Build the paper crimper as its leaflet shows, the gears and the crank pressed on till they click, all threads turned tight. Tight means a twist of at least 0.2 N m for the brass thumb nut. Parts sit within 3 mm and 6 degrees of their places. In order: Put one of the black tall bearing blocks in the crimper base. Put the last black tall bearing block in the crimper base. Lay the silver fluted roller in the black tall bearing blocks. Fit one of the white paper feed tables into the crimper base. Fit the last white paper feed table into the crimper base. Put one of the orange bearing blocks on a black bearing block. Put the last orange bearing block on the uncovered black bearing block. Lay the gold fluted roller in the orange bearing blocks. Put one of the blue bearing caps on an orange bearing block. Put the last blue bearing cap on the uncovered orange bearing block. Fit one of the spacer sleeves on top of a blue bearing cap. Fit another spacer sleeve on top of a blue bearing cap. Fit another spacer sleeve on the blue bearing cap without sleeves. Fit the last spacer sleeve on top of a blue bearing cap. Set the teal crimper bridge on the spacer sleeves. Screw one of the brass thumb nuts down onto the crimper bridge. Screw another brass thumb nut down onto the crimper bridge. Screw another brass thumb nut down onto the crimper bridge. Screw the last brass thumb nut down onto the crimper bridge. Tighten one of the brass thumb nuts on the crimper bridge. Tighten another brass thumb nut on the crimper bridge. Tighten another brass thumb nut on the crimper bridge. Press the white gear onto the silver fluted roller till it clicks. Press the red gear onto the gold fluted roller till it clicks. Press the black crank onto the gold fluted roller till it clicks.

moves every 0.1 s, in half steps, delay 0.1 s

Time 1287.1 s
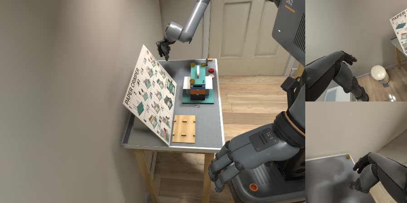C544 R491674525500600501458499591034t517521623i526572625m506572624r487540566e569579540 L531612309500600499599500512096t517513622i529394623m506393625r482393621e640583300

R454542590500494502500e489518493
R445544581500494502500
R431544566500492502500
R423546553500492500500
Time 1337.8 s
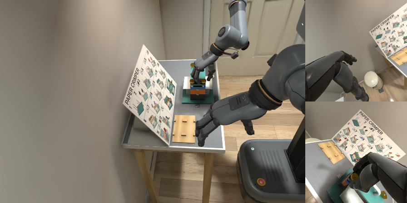C544 R535666452500600501405500467030t517523624i526570625m506571625r487540566e596598540 L528612334500600499600500491096t517513622i529394623m506393625r482393621e633583302

R500500500498404498500
R500498500498418498500
R500498500498428500500
R498498504500434500500
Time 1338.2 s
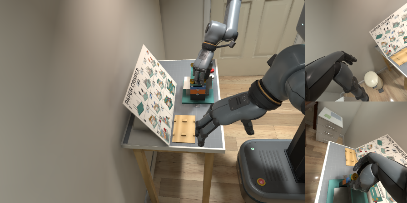C544 R535666452500600500438501421030t517523624i526570625m506571625r487540567e596587542 L528612333500600499600500491096t517513622i529394623m506393625r482393621e633583302

R498498504502438500500
R498498500502442500500e475482475 Le500500498
R500498496504440498500e484534486
R502494498514424498500
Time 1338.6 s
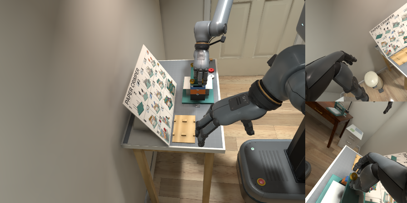C544 R535665452500600502485502401030t517523624i526570625m506571625r487540567e589580536 L528612333500600499600500491096t517513622i529394623m506393625r482393621e633583302

R504490498524406501500
R504492498521396504500
R502498498510394501500
R500502502497396494500
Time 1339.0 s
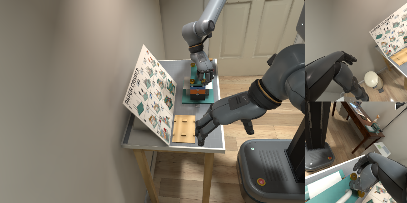C544 R535664452493599512546514412030t517523624i526570625m506571625r487540567e582584528 L528612333500600499600500491096t517513622i529394623m506393625r482393621e633583302

R499506506491396489500e462524430
R497510506492396485500
R496512504496400484500e464512409
R498508500499434488500e477502434
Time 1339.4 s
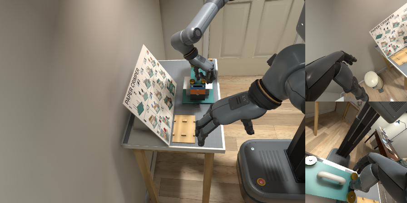C544 R535666452497600500595503469030t517523624i526570625m506571625r487540567e575589513 L528612334500600499600500491096t517513622i529394623m506393625r482393621e633583302

hold
hold
hold
hold
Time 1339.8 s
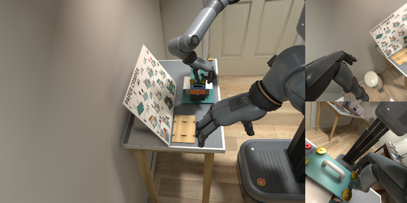C544 R535666452500600500599499488030t517523624i526570625m506571625r487540567e572590505 L528612333500600499600500491096t517513622i529394623m506393625r482393621e633583302

hold
Rt500506500i500495500m500494500
hold
Rt500506500i500495500m500494500
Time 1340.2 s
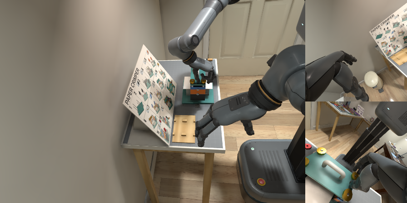C544 R535666452500600500599500488023t517527624i525567625m506566625r487540567e572590505 L528612333500600499600500491096t517513622i529394623m506393625r482393621e633583302

Rt500505500i500495500m500494500
Rt500500499i500495500m500494499
Ri500497500m500499499
Rt501507498i500498499m500497498
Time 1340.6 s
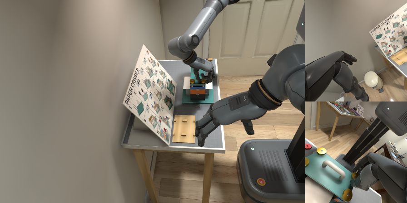C544 R535666452500600500599500488019t516528624i525564625m506563626r487540567e572590505 L528612333500600499600500491096t517513622i529394623m506393625r482393621e633583302

Rt501513497i500497498m500496497r500500497
Rt501514497i500496498m500494498
Rt501510498m500495498r500500497
R502500500500518502500r500500497
R504500500501558506500r500500497
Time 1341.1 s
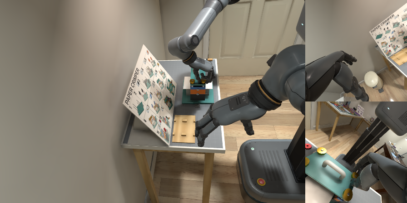C544 R535666452500600500599500488017t516530623i525564624m506563625r487540564e572590505 L528612333500600499600500491096t517513622i529394623m506393625r482393621e633583302

R504500502503590508500e529488575
R504500500503602508500r500500497
R502500498505604506500e539478576
R500500498502604502500t502512497m500494498r500501497
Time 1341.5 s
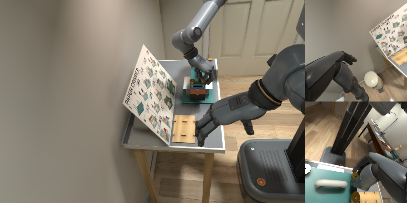C544 R535666452496600505570506429017t516529624i525563624m506563624r487540560e579586522 L528612334500600499600500491096t517513622i529394623m506393625r482393621e633583302

R500500500496604500500t502514496i500495499e544472566
R500500502490604499500
R500500502488596499500m500494498r500501499e539456546
R500500500492576501500i500494499
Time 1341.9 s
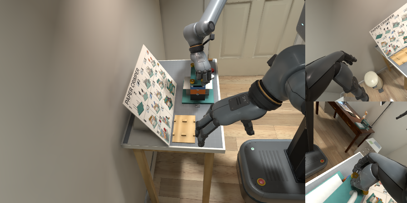C544 R535666452499600505510505401016t516530623i525563624m506563624r487541558e586582532 L528612333500600499600500491096t517513622i529394623m506393625r482393621e633583302

R498500500496558500500r500501499
R500500500498552500500
R502500496498556500500e527536529
R500500496498562500500
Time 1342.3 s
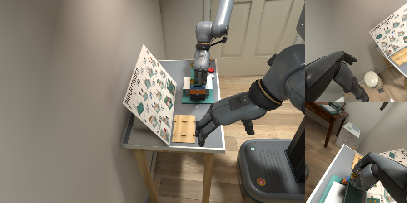C544 R535666452500600501462501407016t516530623i525564625m506563625r487542557e590574537 L528612333500600499600500491096t517513622i529394623m506393625r482393621e633583302

R500500498500566500500
R500500498500574502500
R498500498500590502500
R498500498500602502500
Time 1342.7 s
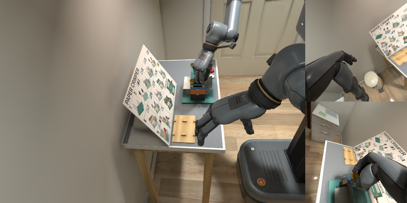C544 R535666452501600500423501436016t516530623i525563625m506563625r486542557e596589542 L528612334500600499600500491096t517513622i529394623m506393625r482393621e633583302

R496500498500606500500e478568462
R496500500500606500500
R496500500502606500500e458558430
R498500500504586500500e459534436
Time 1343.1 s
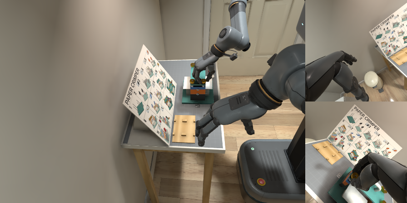C544 R535667452500600499400500506016t516530623i525563625m506563625r486542557e593604535 L528612334500600499600500491096t517513622i529394623m506393625r482393621e633583302

R498500500504544500500
R498500500502514500500
hold
Rt504514496r500501500
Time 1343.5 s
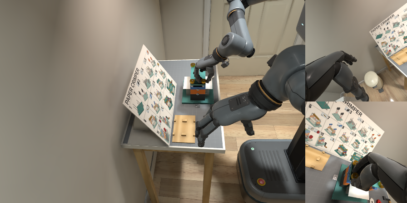C544 R535667452500600499410500544016t515530623i525563625m506563625r486542557e588609526 L528612333500600499600500491096t517513622i529394623m506393625r482393621e633583302

Rt502508498i500497499m500496499
Rt500501500i500499500m500499500r500499500
Rt499499500i500501500m500501500r500499500
Rt499499500i500502500m500502500
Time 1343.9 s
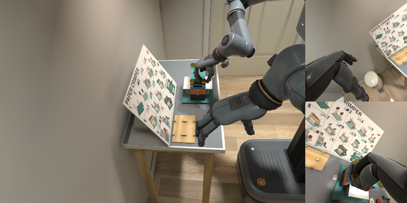C544 R535667452500600500410500544018t516528624i525563625m506563625r486542557e588609526 L528612333500600499600500491096t517513622i529394623m506393625r482393621e633583302

Rt500499500i500503500m500503500
Rt500498500i500503500m500503500
Rt501495500i501505500m500506500r500499503
Rt501495500m500504500r500499505
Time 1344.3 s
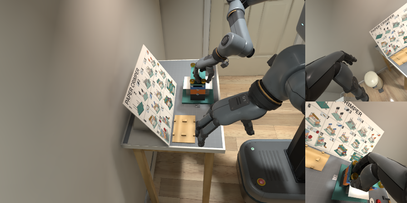C544 R535667452500600500410500544023t515526624i525566625m506566625r487542557e588609526 L528612333500600499600500491096t517513622i529394623m506393625r482393621e633583302

Rt501498500r500499508
hold
R500498500500480500500r500499505
R500496500500440500500e521462546
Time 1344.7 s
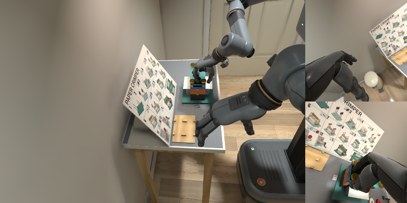C544 R535666451500600500408500539030t516523624i526570625m506570625r487541565e588608527 L528612333500600499600500491096t517513622i529394623m506393625r482393621e633583302

R502494502500410500500
R504496502500398500500r500500501
R504500502500394500500e534438553
R502500502498394500500
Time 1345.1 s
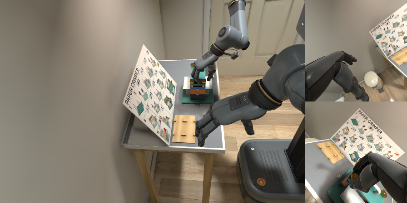C544 R535666452500600501405500469030t516523624i526570625m506570625r487540567e595596539 L528612334500600499600500491096t517513622i529394623m506393625r482393621e633583302

R500500500498402498500
R500498500498418500500
R500498500498430500500
R500500502500436498500e467418472 Le502500500
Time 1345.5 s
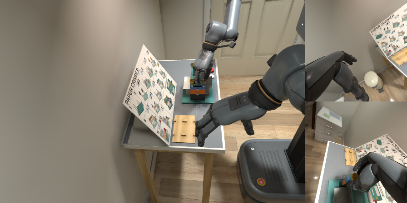C544 R535666452500600500437500422030t516523624i526570625m506570625r487540567e595586541 L528612333500600499600500491096t517513622i529394623m506393625r482393621e633583302

R498498502500442498500
R496498502502448500500
R500498500502448500500e489520491
R504496498506438499500e487558493
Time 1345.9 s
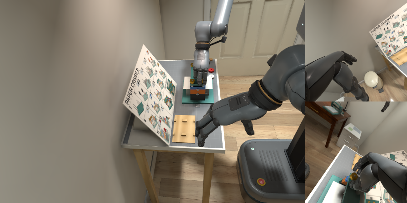C544 R535666452500600501474501403030t516523624i526570625m506570625r487540567e589573535 L528612333500600499600500491096t517513622i529394623m506393625r482393621e633583302

R504494500520418500500
R504492498525402503500
R502492496517396504500
R500500498504396500500
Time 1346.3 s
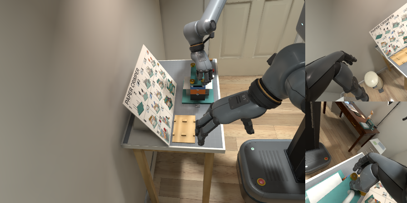C544 R535664452493599512544513411030t516523624i526570625m506570625r487540567e581583527 L528612334500600499600500491096t517513622i529394623m506393625r482393621e633583302

R498504504495396492500e463524436
R499508508492396487500
R497510506494396485500e460520410
R496512502496412484500e471510419
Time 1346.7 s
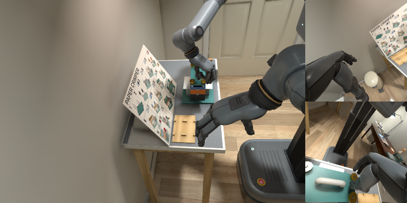C544 R535665452495600502591505458030t516523624i526570625m506570625r487540567e575587516 L528612334500600499600500491096t517513622i529394623m506393625r482393621e633583302

R496506498499452492500e484502451
hold
R500500504502498502500
hold
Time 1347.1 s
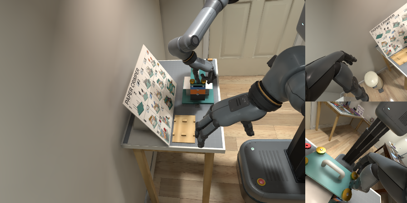C544 R535666452500600500599500488030t516523624i526570625m506570625r487540567e572589505 L528612333500600499600500491096t517513622i529394623m506393625r482393621e633583302

Rt501505500i500495500m500494500
Rt501506500
Ri499495500m500494500
Rt500505500i499494500m500494499
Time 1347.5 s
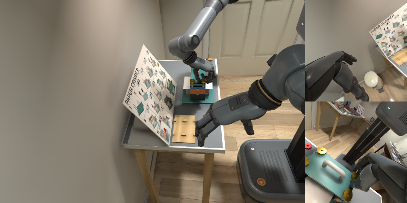C544 R535666452500600500599500488021t517528624i525565625m506565625r487540567e572589505 L528612333500600499600500491096t517513622i529394623m506393625r482393621e633583302

Rt500499500i499494500m500498499
Rt500505499i500498499m500497499r500500499
Rt501510497i500497498m500496498r500500497
Rt501513496i500497498m500494498
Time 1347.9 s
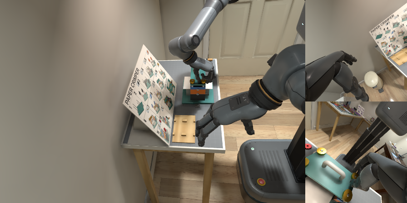C544 R535666452500600500599500488019t517528624i525563625m506563625r487540566e572588505 L528612334500600499600500491096t517513622i529394623m506393625r482393621e633583302

R500500502500516500500t501510497m500495498r500500497
R504498504500556504500r500500497
R505498506503588508500r500500497e529486577
R504498504505602508500t501511498i500495499m500494498r500500497
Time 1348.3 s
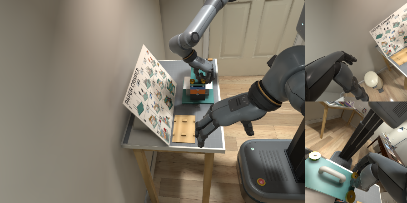C544 R535666452497600502589503454018t516529623i525563624m506564625r487540562e574588514 L528612333500600500600500491096t517513622i529394623m506393625r482393621e633583302

R502498502505604508500t502512497m500493497r500500497e539470578
R502500500502606504500i500495499m500492497
R500500500496606500500r500501497e544470566
R500500502490604499500
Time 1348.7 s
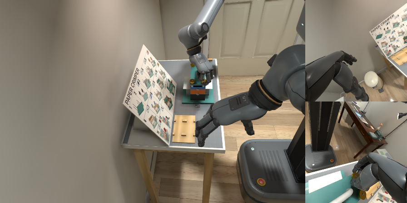C544 R535666452497600507540507409017t516530623i525563624m506564625r487540559e580583525 L528612333500600500600500491096t517513622i529394623m506393625r482393621e633583302

R498500504488596499500e539460546
R498498504490574501500r500501499e523450522
R498500504496556500500
R498500502498548500500
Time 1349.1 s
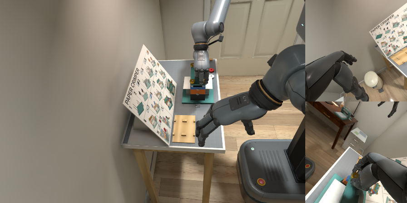C544 R535666452500600501474501403017t517531623i525564625m506564625r487542557e588572534 L528612333500600499600500491096t517513622i529394623m506393625r482393621e633583302

R500500502498546500500e518504520
R502500500498550500500e535560542
R502500502500558502500
R500498502500562502500
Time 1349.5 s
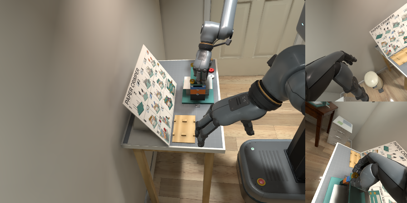C544 R535667452501600500445501416017t517530623i525564625m506564625r487542557e592576538 L528612333500600499600500491096t517513622i529394623m506393625r482393621e633583302

R500500502500572502500t502510497i499493498r500501500
R498500500500590500500
R498498502500602500500
R498498502500604502500e476562462
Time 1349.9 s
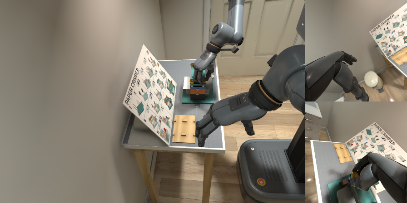C544 R535667452501600500408501461017t517530623i525564625m506563625r486543557e597592541 L528612333500600500600500491096t517513622i529394623m506393625r482393621e633583302

R498498502500604502500
R498498502500604502500e458554432
R498498502502582500500
R498498502502540500500
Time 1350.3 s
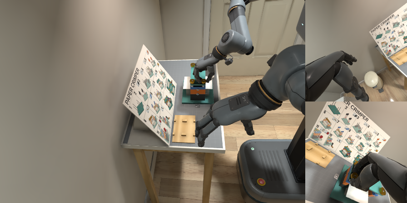C544 R535667452500600499406500535017t518529623i525563625m506562625r486543557e590606531 L528612333500600499600500491096t517513622i529394623m506393625r482393621e633583302

R500498504
hold
hold
Rt500507499i500497499m500498499
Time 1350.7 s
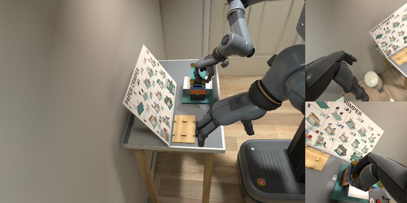C544 R535667452500600500410500544017t517528624i525563625m506562625r486543557e588608527 L528612333500600499600500491096t517513622i529394623m506393625r482393621e633583302

Rt499500500i500499500m500501500
Rt500499500i500501500
Rt500499500i500502500m500502500
Rt500499500i500503500m500502500
Rt500498500i500503500m500503500
Rt499496499i500505500m500507500r500499504
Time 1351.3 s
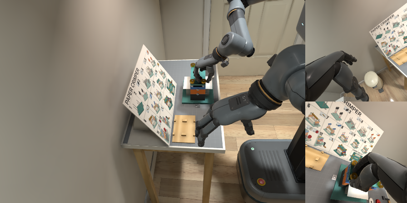C544 R535666452500600500410500544021t518526624i525565625m506564624r486543557e588608527 L528612333500600499600500491096t517513622i529394623m506393625r482393621e633583302

Rt499496500m500508500r500498506
Rt499498500m500507500r500498507
Rm500505500r500499505
R500498500500478500500t500501500r500499504
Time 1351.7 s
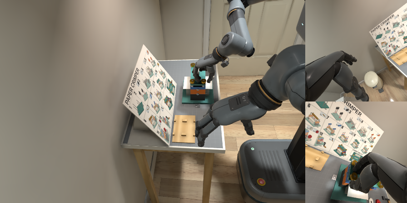C544 R535666452500600500410500544032t517522624i526570625m506571624r487541563e588608527 L528612333500600499600500491096t517513622i529394623m506393625r482393621e633583302

R500496500500436500500m500499500
R502496500500406500500r500500502e535444564
R504496502500396500500m500497500
R504498502500396500500
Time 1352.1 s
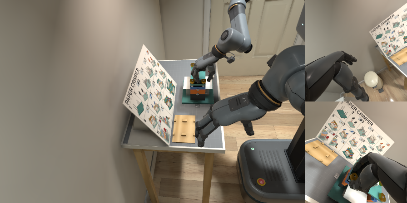C544 R535666452500600501400500505031t517523624i526570625m506572624r487540566e592602535 L528612333500600500600500491096t517513622i529394623m506393625r482393621e633583302

R502500500498396498500e520434532
R502500500498404498500
R500498500498420500500
R500498500498430500500
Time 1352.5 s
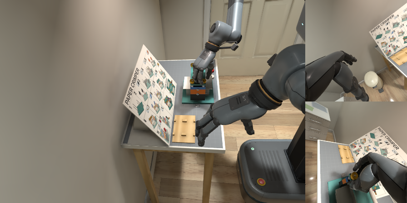C544 R536666452500600501428501430030t517523624i526570625m506570624r487540567e596585542 L528612333500600499600500491096t517513622i529394623m506393625r482393621e633583302

R498498502500436500500
R498498502500444500500
R498498500502448500500
R500498498502446498500e484518486
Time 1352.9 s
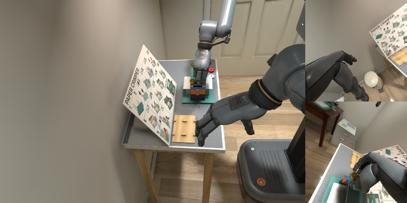C544 R535666453500600500462500408030t517523624i526570625m506570624r487540567e591574537 L528612334500600499600500491096t517513622i529394623m506393625r482393621e633583302

R504496498508436497500e485556490
R506494497520416500500
R502492498525402503500
R502496498516396502500
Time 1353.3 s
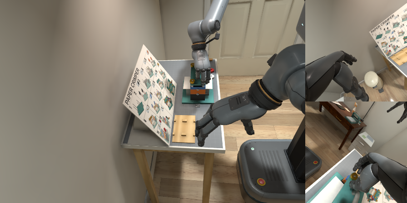C544 R535664453497600509519510402030t517523624i526570625m506570624r487540567e583581529 L528611334500600499600500491096t517513622i529394623m506393625r482393621e633583302

R502500500504396498500e461520442
R500504504493396493500
R497506506490396487500
R497512506494396483500e464522413
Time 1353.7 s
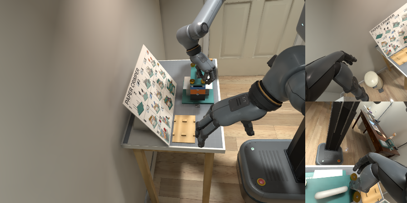C544 R535664452492599506576510436030t517523624i526570625m506570624r487540567e577585520 L528612333500600499600500491096t517513622i529394623m506393625r482393621e633583302

R498512504496414486500e469506421
R498506500501454492500
hold
hold
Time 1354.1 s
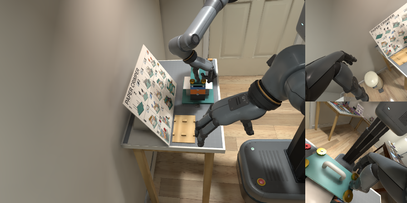C544 R535666452500600500599500488030t517523624i526570625m506570624r487540567e572588506 L528612333500600499600500491096t517513622i529394623m506393625r482393621e633583302

hold
hold
Rt500502500i500498500m500498500
Rt500505500i500495500m500495500
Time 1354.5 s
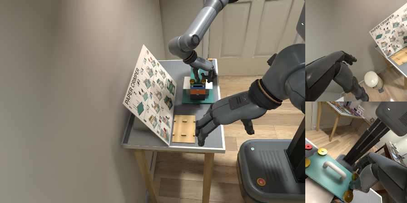C544 R535666453500600500599500489030t517523624i526570625m506570624r487540567e572588505 L528612334500600499600500491096t517513622i529394623m506393625r482393621e633583302

hold
Rt500504500i500495500m500495500
Rt500504500i500495500m500495500
Rt500499500i500495500m500495500
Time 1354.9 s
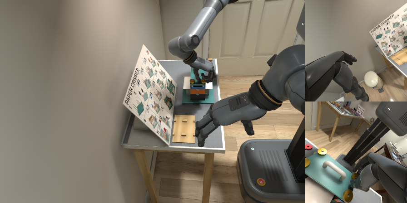C544 R535666453500600501599500489021t517527624i525564625m506565625r487540567e572588505 L528612333500600499600500491096t517513622i529394623m506393625r482393621e633583302

Ri499495500m500501500
Rt500501500i500499500m500499500
Rt501508499i500498499m500497499r500500499
Rt501512497i500496498m500494498r500500497
R500500500498504500500i500495498
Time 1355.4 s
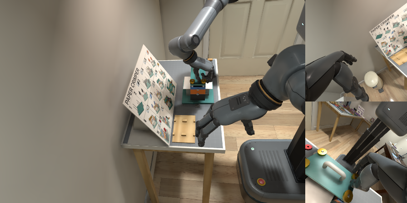C544 R535666453500600501599500489019t517527624i525561625m506564625r487540567e572588505 L528612333500600499600500491096t517513622i529394623m506393625r482393621e633583302

R502500498500538504500i500494499m500494498r500500497
R502500496503580508500r500500497e521488560
R502500496503600508500t501510498i499494498m500493498r500500497
R500500496503604508500t501511498i499493498r500500497e537478578
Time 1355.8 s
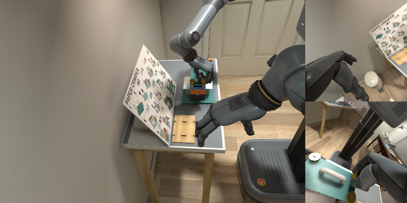C544 R535666452498600502592503460017t517529623i525561625m506563625r487540563e574587512 L528612333500600499600500491096t517513622i529394623m506393625r482393621e633583302

R500500496503604506500t501513497m500493497r500500497
R498500498500604502500t501514496i499493498m500493497e542470568
R496502500494604499500r500501497
R494502503488602499500e544462553
